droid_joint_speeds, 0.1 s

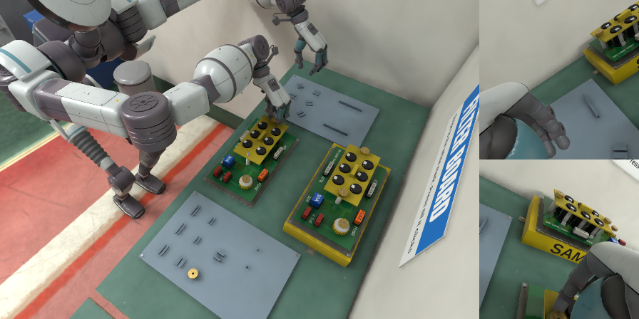R joints 136 -2 -96 89 64 -99 110, 723 260 896, 3 -2 -100, 94 -35 4, 8, tips 18 39 153, 26 80 155, 9 55 88. L joints 148 81 -99 108 79 -67 30, 726 486 975, 1 -1 -100, -100 0 -1, 29, tips 22 -33 153, 34 -82 155, 9 -83 154. Torso joints 271. Base. Camera 1031 -477 1721, -31 50 -81, 84 54 2

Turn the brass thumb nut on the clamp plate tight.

[0.00, 0.00, 0.00, 0.00, 0.00, 0.00, 0.00, 0.95, -0.023, -0.091, 0.024, -0.011, 0.091, 0.024, 0.000, 0.000, 0.000, 0.00, 0.00, 0.00, 0.00, 0.00, 0.00, 0.00, 0.75, 0.000, 0.000, 0.000, 0.000, 0.000, 0.000, 0.000, 0.000, 0.000, 0.000, 0.000, 0.000, 0.00]
